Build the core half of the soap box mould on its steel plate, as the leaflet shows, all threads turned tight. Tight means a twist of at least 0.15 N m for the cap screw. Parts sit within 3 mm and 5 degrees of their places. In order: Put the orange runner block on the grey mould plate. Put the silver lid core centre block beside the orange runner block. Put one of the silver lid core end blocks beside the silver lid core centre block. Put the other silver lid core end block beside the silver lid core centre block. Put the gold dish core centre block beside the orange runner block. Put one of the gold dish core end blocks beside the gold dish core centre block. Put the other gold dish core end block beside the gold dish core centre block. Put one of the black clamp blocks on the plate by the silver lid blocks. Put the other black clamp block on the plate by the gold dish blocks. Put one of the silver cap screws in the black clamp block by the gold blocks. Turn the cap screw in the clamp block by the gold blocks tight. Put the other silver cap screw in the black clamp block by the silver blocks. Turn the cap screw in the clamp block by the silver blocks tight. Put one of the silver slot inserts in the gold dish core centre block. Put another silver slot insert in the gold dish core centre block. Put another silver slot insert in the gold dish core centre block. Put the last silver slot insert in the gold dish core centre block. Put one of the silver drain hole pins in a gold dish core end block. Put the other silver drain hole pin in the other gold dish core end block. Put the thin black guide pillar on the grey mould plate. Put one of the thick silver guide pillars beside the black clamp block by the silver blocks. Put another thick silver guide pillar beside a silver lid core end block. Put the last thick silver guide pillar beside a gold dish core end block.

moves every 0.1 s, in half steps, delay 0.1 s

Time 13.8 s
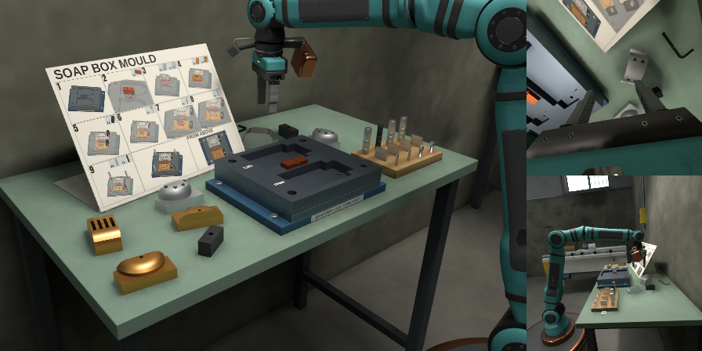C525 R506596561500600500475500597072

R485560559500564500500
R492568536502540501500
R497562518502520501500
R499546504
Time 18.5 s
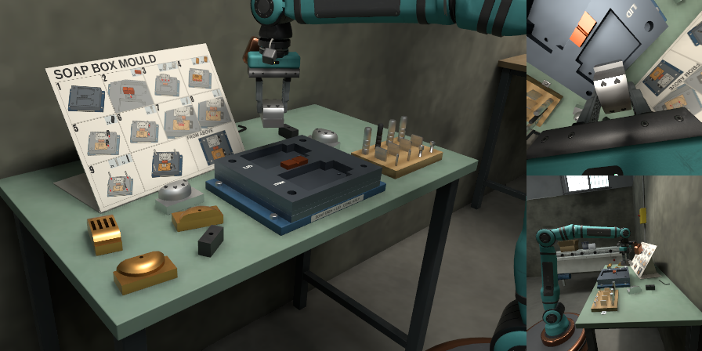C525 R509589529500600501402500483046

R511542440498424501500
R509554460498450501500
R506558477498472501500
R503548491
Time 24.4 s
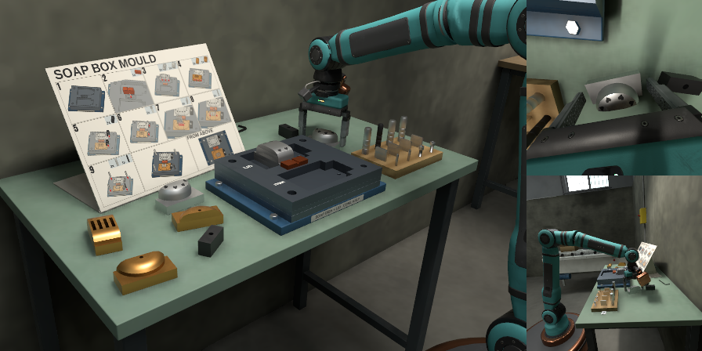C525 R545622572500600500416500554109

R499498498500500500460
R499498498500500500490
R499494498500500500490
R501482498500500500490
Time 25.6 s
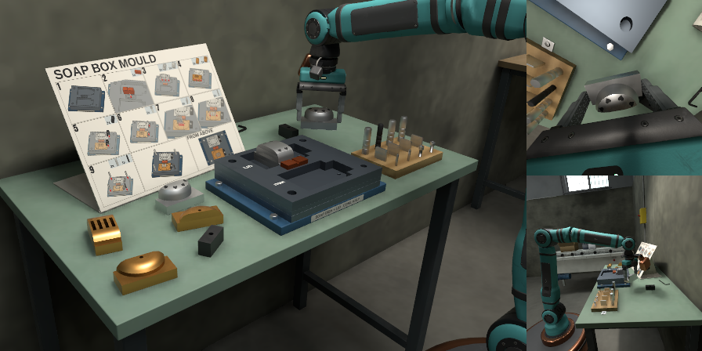C525 R540604563500600500400500500092

R465460427500380500500
R465462427500380500500
R465462427498380501500
R465462427498380501500
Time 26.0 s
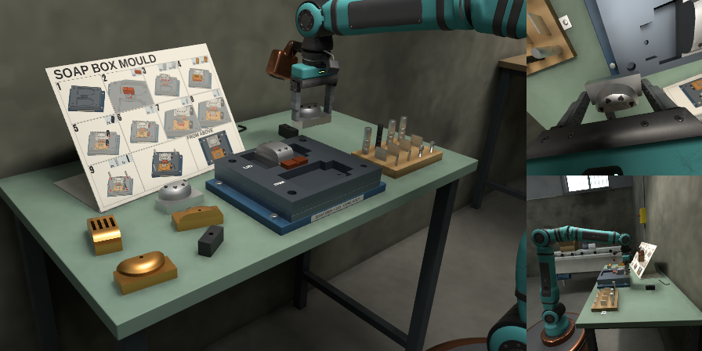C525 R533598551501600501423501436092

R463462428498380501500
R464462430500382500500
R464462430500382500500
R466464429500382500500
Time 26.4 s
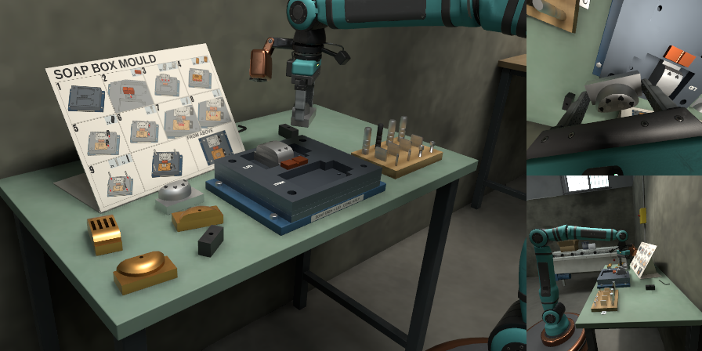C525 R527592539500600501481501402092

R468468430498384501500
R470486436498394501500
R472506444498408501500
R481530460500434500500
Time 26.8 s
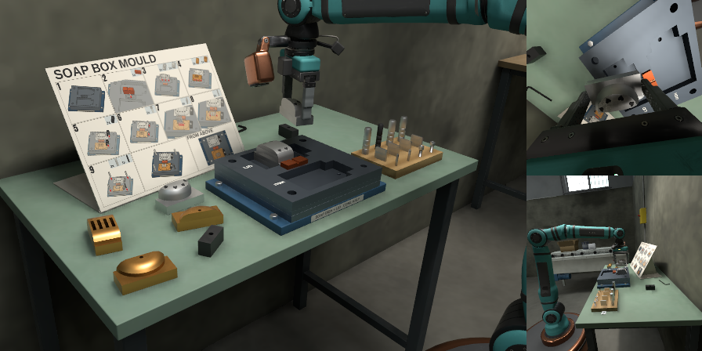C525 R522589528500600501544501410092

R488546474500458500500
R496546489500480500500
R498534494
R501518498
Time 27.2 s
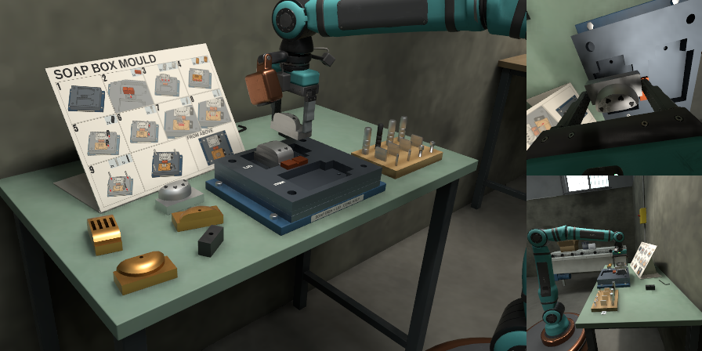C525 R520596524500600500564500423092

hold
hold
hold
R502500499498500501500
R499504498
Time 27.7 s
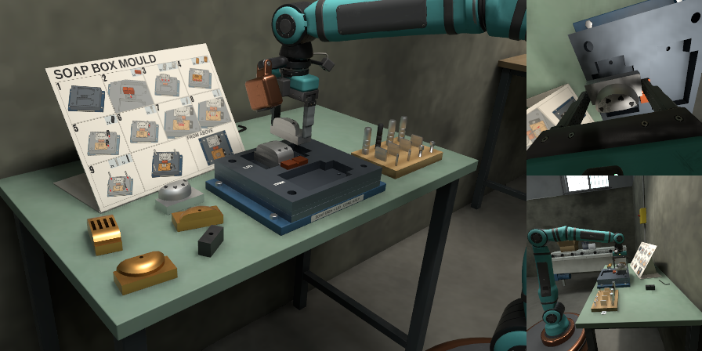C525 R520598524500600500564500424092

R499510498
R501514498
R502524499
R502532499
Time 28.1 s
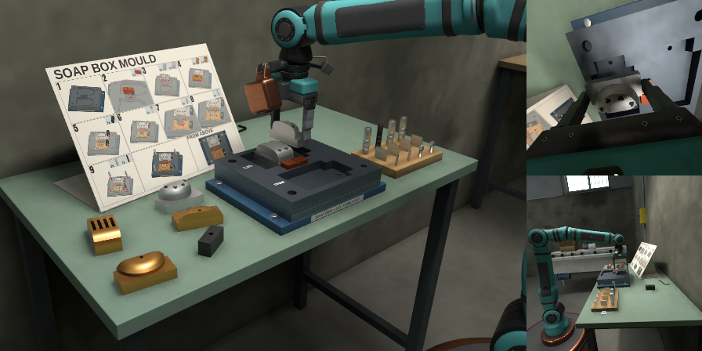C525 R519600524500600500564500424092

R502542499
R502544499
R502540499
R502530499
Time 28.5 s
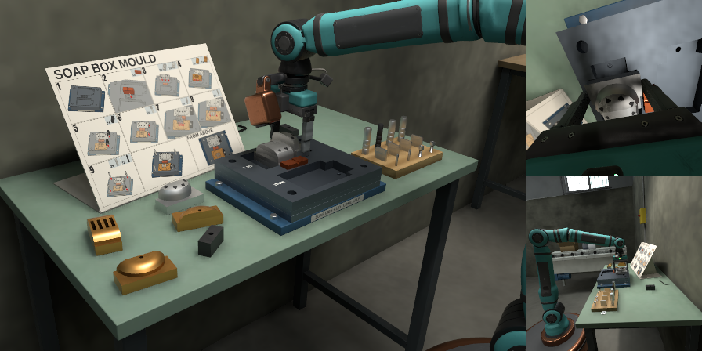C525 R519607524500600500564500424092

hold
R501506498
hold
hold
R502500499500498500510
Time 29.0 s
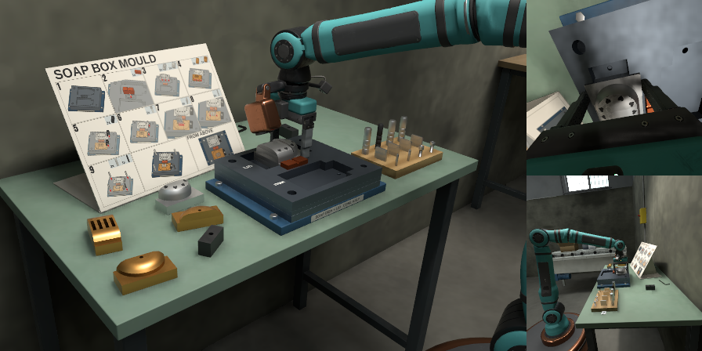C525 R519611524500600500565500424092

hold
hold
hold
R502498499
R502484499
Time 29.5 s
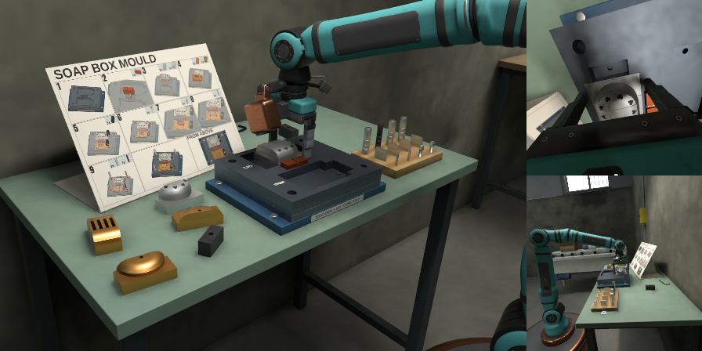C525 R519611524500600500565500424101

R501466498
R501440498
R494422494501494502500
R473412479501478502500
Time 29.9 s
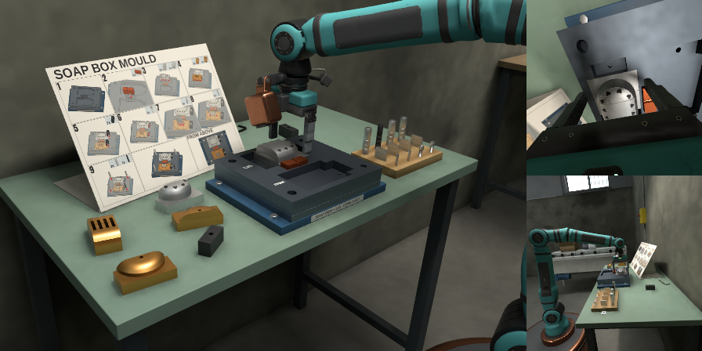C525 R519605524500600500565500424102

R446416460500456500503
R412438439500428500500
R387466424500408500500
R371494412500396500500
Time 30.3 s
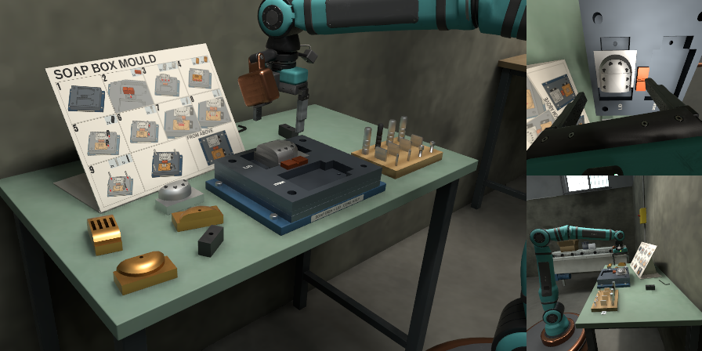C525 R510593517500600500583500445105

R367510407500392500503
R364520406500390500500
R367522407500390500500
R370524410500394500500
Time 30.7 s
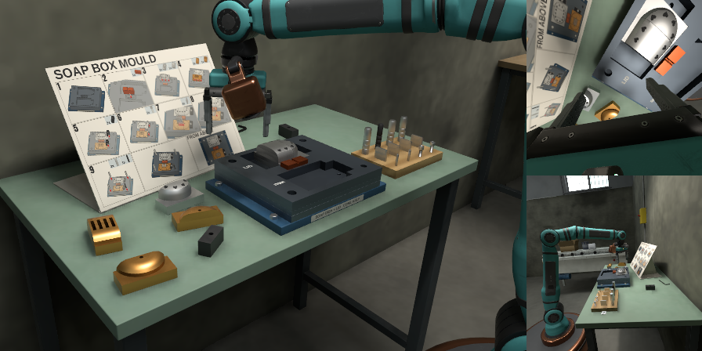C525 R487594502500600500600500503108

R381528417500402500500
R399540429501416502500
R417552442499432502500
R444560461499454502500
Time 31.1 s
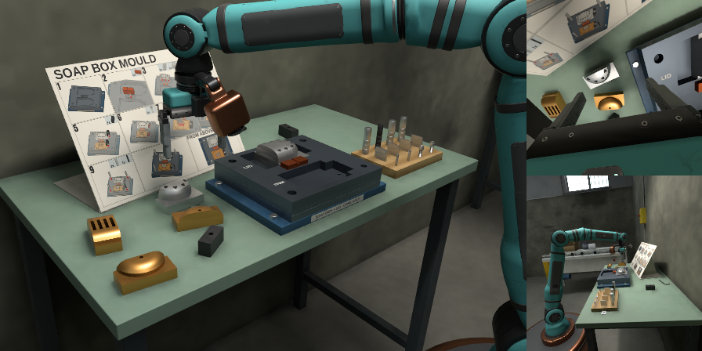C525 R468600489500600501584499555108

R468562476498472501500
R488554489
R497536497
R502520499
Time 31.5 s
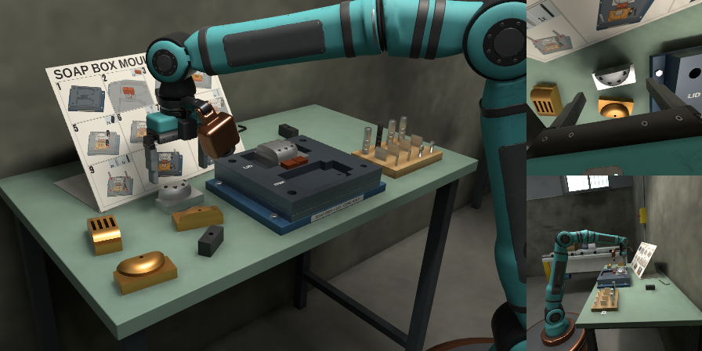C525 R462610485500600500573500568108

hold
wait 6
R504496501
hold
hold
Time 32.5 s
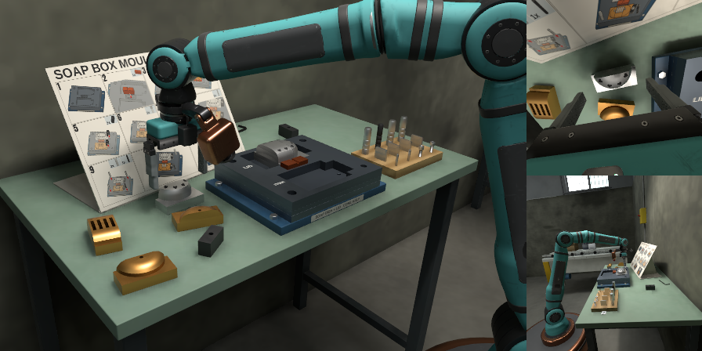C525 R462612485500600500573500568108

hold
hold
R501510504
R501524504
R501542504
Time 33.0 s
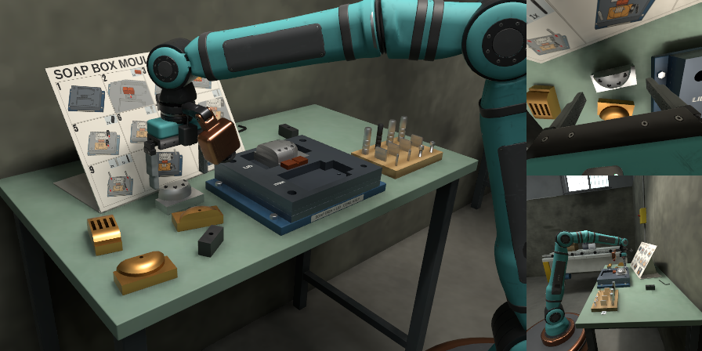C525 R462612485500600500573500568108

R502550501
R502546501
R504536501
R502518501
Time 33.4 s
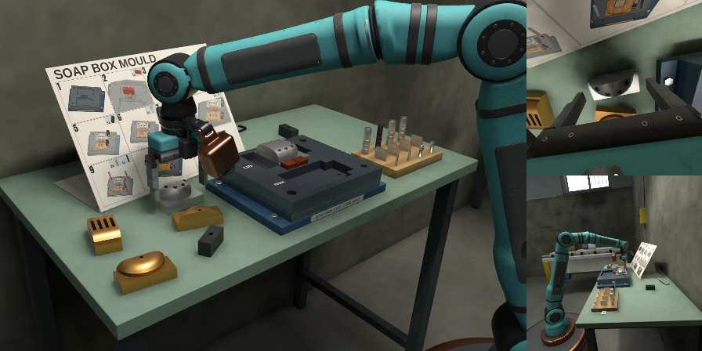C525 R462620486500600500573500568108

R504508499500500500460
R502500499500500500460
R502498499500500500460
R502498499501500502490
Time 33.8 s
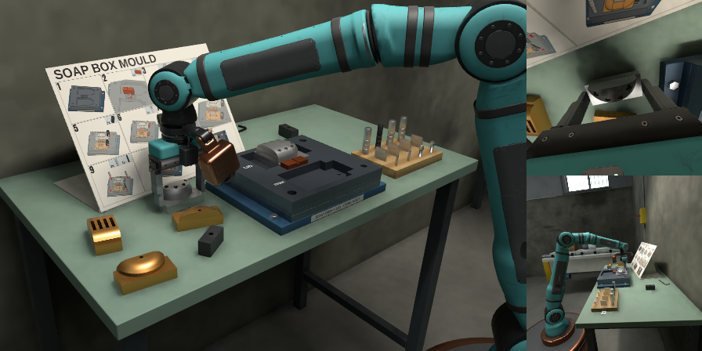C525 R462623486500600500574500568092

R502494499501500502490
R502482501500500500490
R505464503500502500500
R515436508500514500500
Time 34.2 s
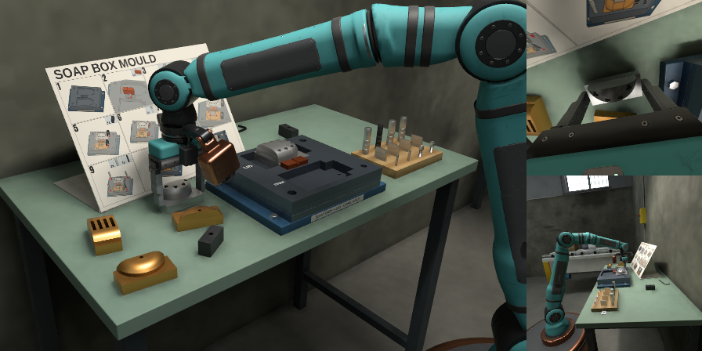C525 R462622486500600500574500568092

R530412516500530500500
R552398528501556502500
R574398542501580502500
R590410550500598500500
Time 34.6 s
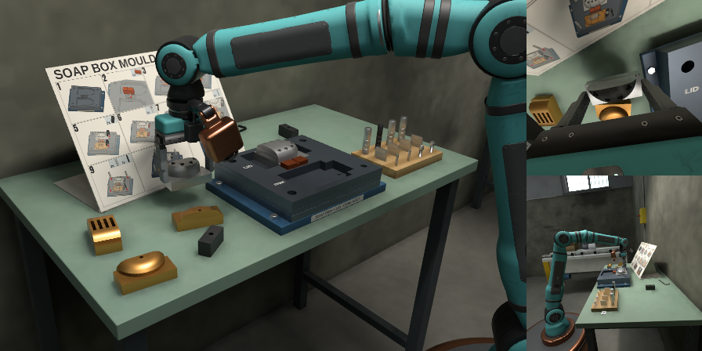C525 R467609489500600500586500552092

R599424558500608500500
R602434559500614500500
R604436560500614500500
R601440557500612500500
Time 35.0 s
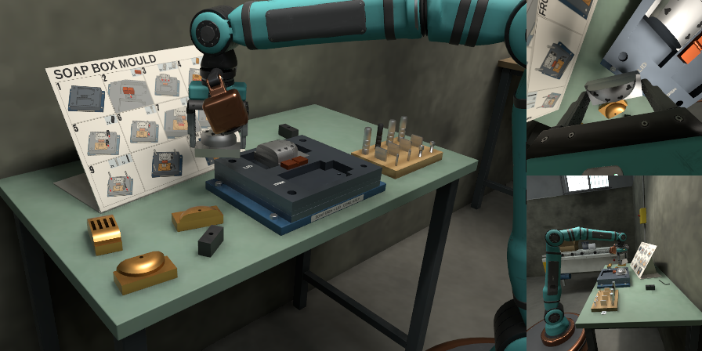C525 R483597498500600500600500493092

R595448552500606500500
R584470548500594500500
R571494541500578500500
R551522528500556500500
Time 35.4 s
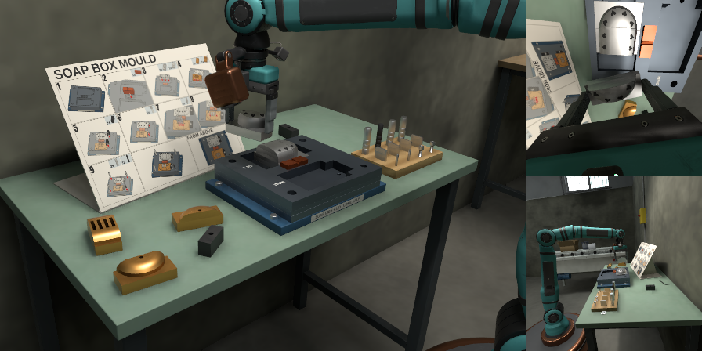C525 R498590507500600500579500438092

R532540517502534499500
R515540508
R507532502
R504516501
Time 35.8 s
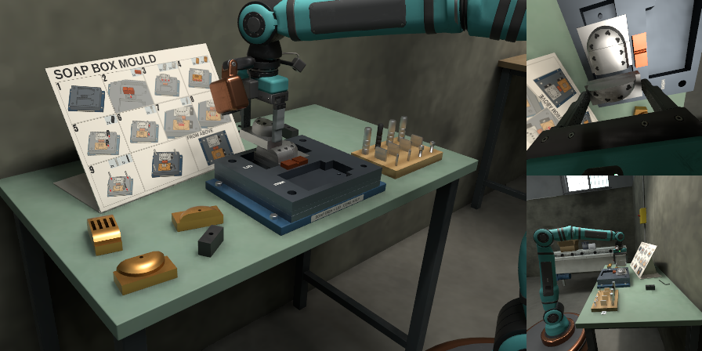C525 R503596510500600500565500424092

R504506499
hold
R502496499
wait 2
R502498499
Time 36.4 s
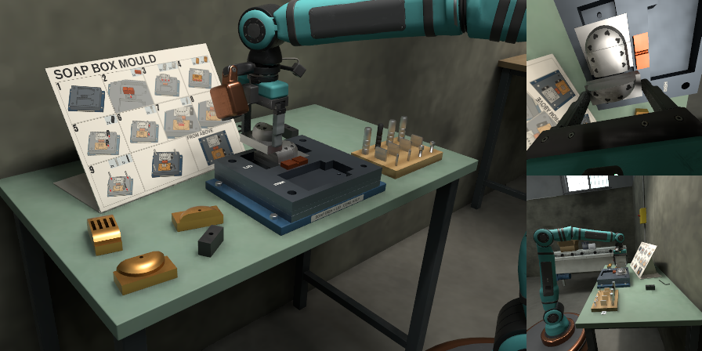C525 R503598510500600500565500424092

R502502499499502502500
R502508499
R502514499
R502522499500500500500
R502532499
